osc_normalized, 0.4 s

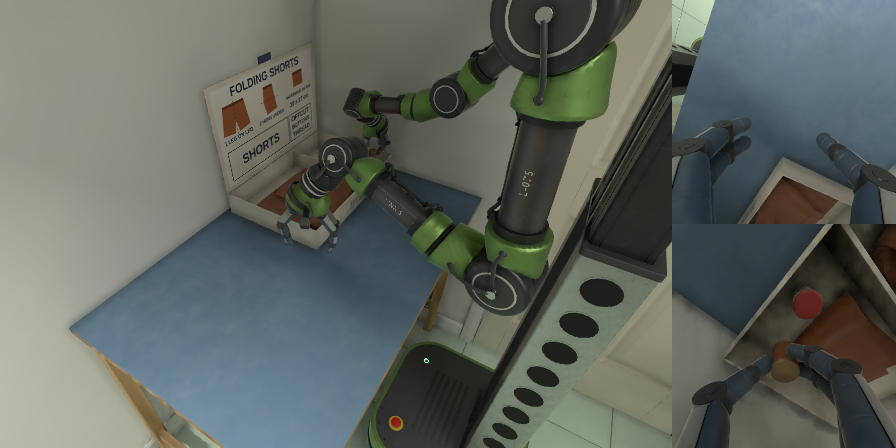R 582 -420 88, 8 -19 -98, 67 73 -8, 16, tips 0 -19 145, 12 11 146, -12 19 146. L 428 209 216, 0 1 -100, 91 42 0, 70, tips 0 45 146, 12 -43 147, -12 -43 147. Base. Camera 46 737 822, 39 -66 -65, -85 -52 2

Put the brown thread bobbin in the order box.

[-0.003, 0.000, -0.089, 0.001, 0.002, 0.013, 0.97, 0.000, 0.000, 0.000, 0.000, 0.000, 0.000, 0.000, 0.000, 0.000, 0.000, 0.000, 0.000, 0.000, 0.000, 0.000, -0.12, 0.000, 0.000, 0.000, 0.000, 0.000, 0.000, 0.000, 0.000, 0.000, 0.000, 0.000, 0.000]
